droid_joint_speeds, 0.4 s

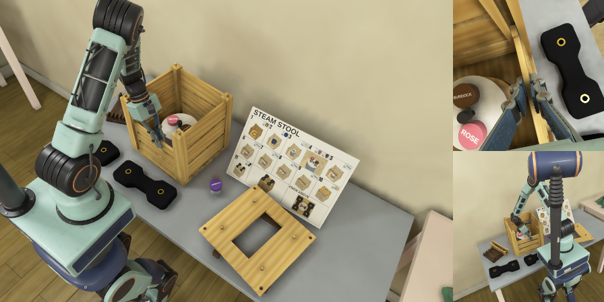R joints -4 41 27 118 -50 52 -16, 394 75 165, -4 -41 -91, -100 9 1, 8. Torso joints 406. Base. Camera -162 -535 1116, 55 32 -78, 56 -82 6

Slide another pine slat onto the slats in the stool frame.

[0.00, 0.00, 0.00, 0.00, 0.00, 0.00, 0.00, 0.83, 0.000, 0.000, 0.000, 0.000]
